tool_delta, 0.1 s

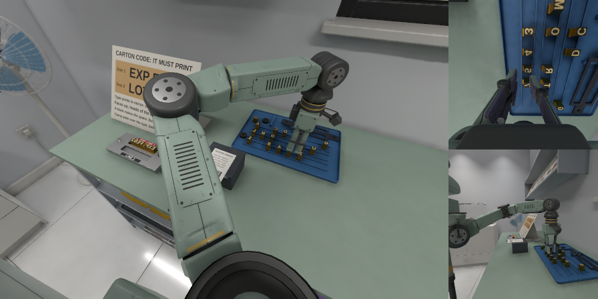R 240 424 426, -1 100 0, 43 1 90, 24. Base. Head 21 46. Camera 1319, 0 73 69, 100 0 0

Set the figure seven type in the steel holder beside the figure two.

R478508512499499500500 B500500500
